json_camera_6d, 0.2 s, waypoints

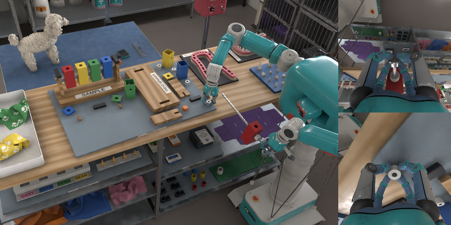R 216 -57 1867, -6 72 69, -47 -63 62, 28, tips 0 -21 123, 21 0 123, 0 21 123, -22 0 123. L 437 164 1514, -23 47 85, -28 80 -52, 16, tips 0 14 121, 14 0 122, 0 -15 122, -15 0 122. Base. Camera 1256, 6 -72 -69
{"right": {"position": [0.216, -0.057, 1.867], "rotation": [-0.881, 0.291, -0.373, -0.470, -0.631, 0.618], "gripper": 0.028, "thumb": [0.000, -0.021, 0.123], "index": [0.021, 0.000, 0.123], "middle": [0.000, 0.021, 0.123], "ring": [-0.022, 0.000, 0.123]}, "left": {"position": [0.437, 0.164, 1.514], "rotation": [0.931, 0.362, 0.049, -0.284, 0.803, -0.524], "gripper": 0.016, "thumb": [0.000, 0.014, 0.121], "index": [0.014, 0.000, 0.122], "middle": [0.000, -0.015, 0.122], "ring": [-0.015, 0.000, 0.122]}, "base": [0.000, 0.000, 0.000]}

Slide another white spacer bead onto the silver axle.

{"right": {"position": [0.216, -0.058, 1.867], "rotation": [-0.881, 0.290, -0.373, -0.469, -0.631, 0.618], "gripper": 0.009, "thumb": [0.000, -0.015, 0.123], "index": [0.015, 0.000, 0.123], "middle": [0.000, 0.016, 0.123], "ring": [-0.016, 0.000, 0.123]}, "left": {"position": [0.437, 0.164, 1.513], "rotation": [0.929, 0.366, 0.057, -0.286, 0.807, -0.517], "gripper": 0.001, "thumb": [0.000, -0.011, 0.104], "index": [-0.023, -0.008, 0.091], "middle": [-0.001, 0.023, 0.085], "ring": [0.026, -0.005, 0.074]}, "base": [0.000, 0.000, 0.000]}
